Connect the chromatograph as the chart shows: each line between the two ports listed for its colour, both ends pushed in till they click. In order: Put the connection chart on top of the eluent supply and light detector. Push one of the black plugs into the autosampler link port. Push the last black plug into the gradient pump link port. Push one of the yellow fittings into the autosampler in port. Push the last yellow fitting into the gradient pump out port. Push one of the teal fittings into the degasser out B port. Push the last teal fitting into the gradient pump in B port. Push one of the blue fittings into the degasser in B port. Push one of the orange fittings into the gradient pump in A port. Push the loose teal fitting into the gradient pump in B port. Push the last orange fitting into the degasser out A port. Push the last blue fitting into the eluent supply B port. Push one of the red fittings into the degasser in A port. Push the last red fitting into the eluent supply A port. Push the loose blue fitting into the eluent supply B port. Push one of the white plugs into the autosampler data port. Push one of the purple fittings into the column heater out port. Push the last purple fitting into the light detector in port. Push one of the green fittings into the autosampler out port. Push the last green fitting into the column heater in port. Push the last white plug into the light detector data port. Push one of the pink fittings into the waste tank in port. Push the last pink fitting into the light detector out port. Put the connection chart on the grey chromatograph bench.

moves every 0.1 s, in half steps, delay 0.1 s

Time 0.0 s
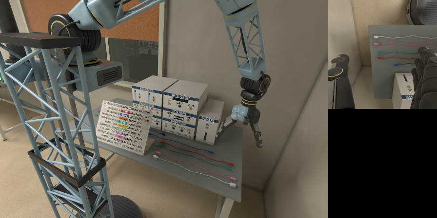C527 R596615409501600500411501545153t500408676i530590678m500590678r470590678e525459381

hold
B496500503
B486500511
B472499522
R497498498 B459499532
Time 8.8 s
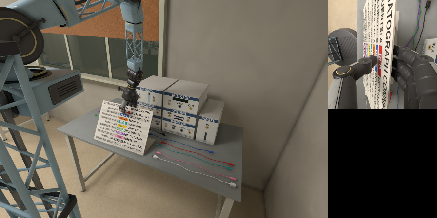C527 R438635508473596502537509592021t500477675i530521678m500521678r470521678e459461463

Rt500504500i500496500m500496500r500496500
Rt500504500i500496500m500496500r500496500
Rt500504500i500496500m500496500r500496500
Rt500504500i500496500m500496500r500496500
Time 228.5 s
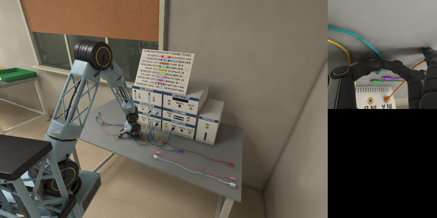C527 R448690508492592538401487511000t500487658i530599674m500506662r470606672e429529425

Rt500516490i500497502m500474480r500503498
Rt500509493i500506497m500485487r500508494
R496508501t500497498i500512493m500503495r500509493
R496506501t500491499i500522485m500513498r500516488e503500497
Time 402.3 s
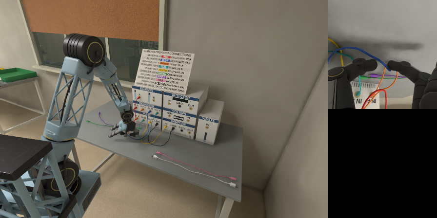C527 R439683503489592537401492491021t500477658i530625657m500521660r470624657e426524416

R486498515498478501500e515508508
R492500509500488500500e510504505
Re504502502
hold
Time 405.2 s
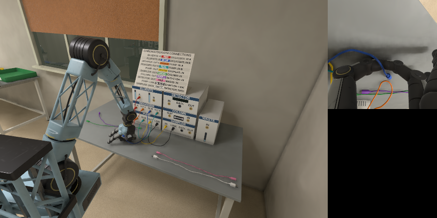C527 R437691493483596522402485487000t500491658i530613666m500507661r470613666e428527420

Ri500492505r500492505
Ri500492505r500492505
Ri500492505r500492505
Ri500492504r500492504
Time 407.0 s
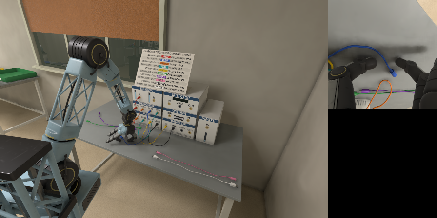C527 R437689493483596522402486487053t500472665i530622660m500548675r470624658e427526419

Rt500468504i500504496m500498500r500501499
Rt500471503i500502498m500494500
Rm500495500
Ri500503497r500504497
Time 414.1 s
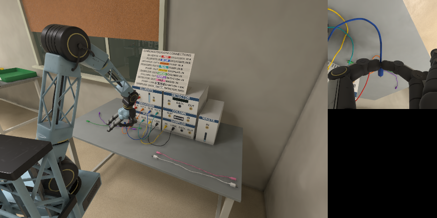C527 R441654492480596522406488470000t500484657i530614666m500507659r470613666e416515397

R565418499493544504500i500502498
R569422506493544504500i500502498r500502499
R575432522491542505500r500501499
R574442542494540505500
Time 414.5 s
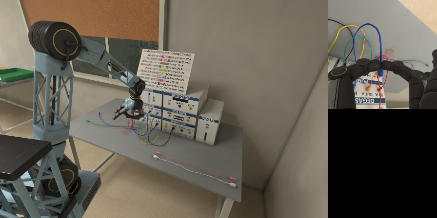C527 R456637494485596522401484502000t500484657i530615664m500507659r470616664e414514393

R570458561495536504500
R565472574497530503500
R558488587497520503500
R552498590498512501500e539534575
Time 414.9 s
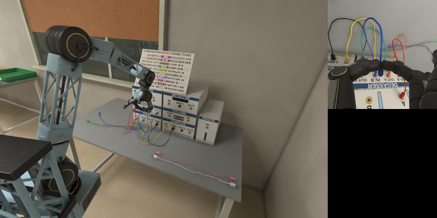C527 R469631509486596522405481524000t500484657i530616664m500507659r470616664e422518404

R546502582
R535500570
R529500554
R520500538i500501500
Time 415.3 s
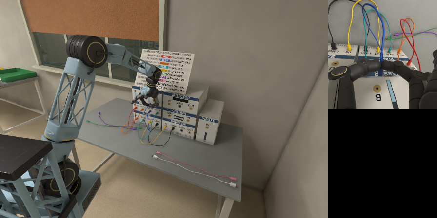C527 R478631524486597522405481526000t500484657i530616664m500507659r470616664e429525417

R510500520
R502500506i500499501r500499501
Ri500497502r500498502
Rr500497502
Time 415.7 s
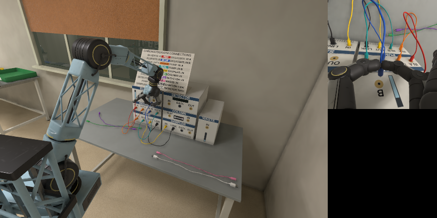C527 R479631527487596523405481526000t500484657i530615665m500507659r470616664e430526419

R501498502i500498501
R508492512503502500500i500498501r500498501
R513488521
R511492522
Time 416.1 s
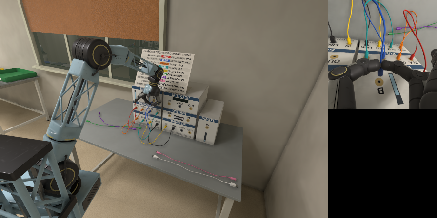C527 R480629529487596524406481526000t500484657i530612666m500507659r470613666e431527420

R506500519
R503504513
R504502510
R499498508
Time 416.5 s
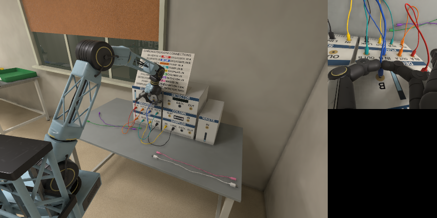C527 R481630532487596524406480526000t500484657i530612666m500507659r470613666e432529422

R495496507502500499500
R495496507
R495494507i500501499r500501500
R498496507i500502499r500502499
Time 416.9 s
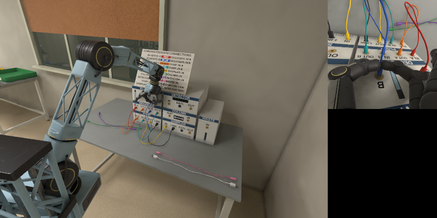C527 R481629533487596524406481527000t500484658i530612666m500507659r470613666e431529422

Ri500503499r500502499
Ri500502499
Ri500501499r500502499
Ri500503497r500501499
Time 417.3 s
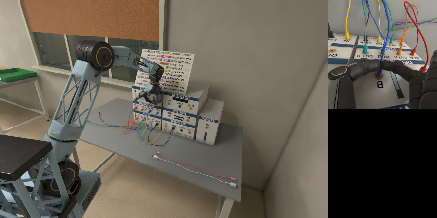C527 R480629533487596524406481527000t500484658i530613667m500507659r470616664e431529422

Rr500501499
Rr500503497
R500496503
R498494501
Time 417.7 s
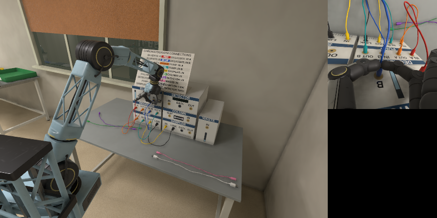C527 R480629533487596524406481527000t500484658i530614666m500507659r470614666e431529422

R500494503
R504496507i500506495
R505498512t500504498m500496498
R505498512i500505496m500495498r500505496
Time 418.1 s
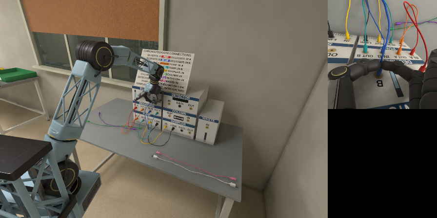C527 R481628533487596524406481527000t500484658i530615665m500507659r470614666e432529423

R503498513t500505498i500504497m500494497
R505498512m500493497r500504497
R503498513t500506497i500502498m500493496r500502498
Rm500492496
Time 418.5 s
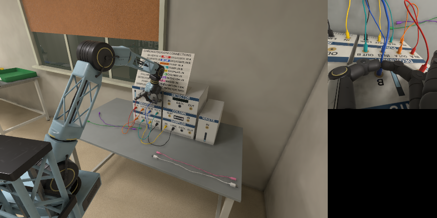C527 R481628534487596524406481527000t500485658i530618663m500507659r470617664e432530423

Rt500507496i500499500m500491495
Ri500496503m500490494r500496503
Rt500508496i500494505m500489494r500494504
R502498509t500507496i500495503m500491495r500496503
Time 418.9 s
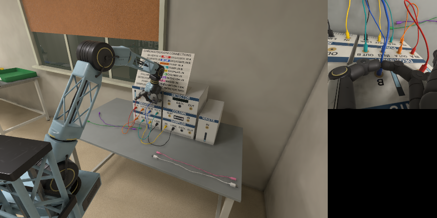C527 R481628534487596524406481527000t500485658i530615665m500507659r470614666e432529423

R501498504t500502498i500502498m500499498r500503498
R500498500t500496500i500510492m500508500r500510492
Rt500494500i500512490m500512501r500511491
Rt500493501m500512502
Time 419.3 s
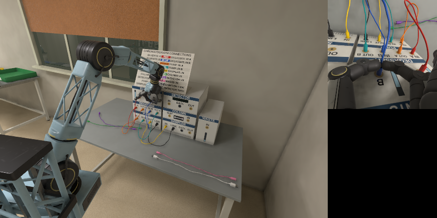C527 R481628534487596524406481527007t500483657i530621660m500513659r470621660e432529423

R501500502t500494501m500507501
R500498500t500495501m500502500
R498490494t500499500
R492480485
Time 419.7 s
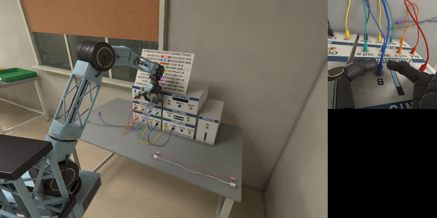C527 R481628534487596524405481526019t500477658i530624657m500519660r470625657e432529422

R490472477t500501500
R494472463
R506480447
R526492429
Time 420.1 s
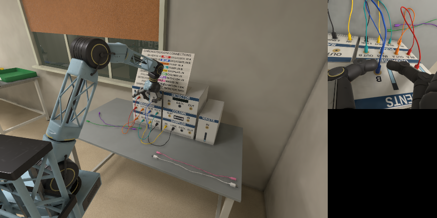C527 R480622526488596525405481526018t500478658i530624657m500519660r470625657e429525416

R550500414e489484470
R570506404498502501500e492488475
R579510402500506500500e496490480
R587514402499514498500e498492483
